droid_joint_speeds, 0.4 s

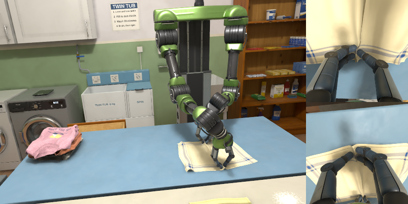R joints -8 32 61 38 -87 97, 655 -77 868, 2 -2 -100, 1 -100 2, 5, tips 0 -17 146, 12 5 147, -12 5 147. L joints -34 6 99 33 -81 126, 428 -83 868, 0 -2 -100, 1 -100 2, 0, tips 0 8 146, 12 -9 147, -12 -10 147. Torso joints 668. Base. Camera 1483 -430 1458, -95 7 -31, 9 99 -6

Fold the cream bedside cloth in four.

[0.00, 0.00, -0.01, 0.00, 0.00, 0.00, 1.00, 0.000, 0.009, 0.000, 0.000, -0.006, -0.001, 0.000, -0.005, 0.000, 0.00, 0.00, -0.01, 0.00, 0.00, 0.00, 1.00, 0.000, 0.009, -0.001, 0.000, 0.001, 0.000, 0.000, 0.011, 0.000, 0.000, 0.000, 0.000, 0.000]
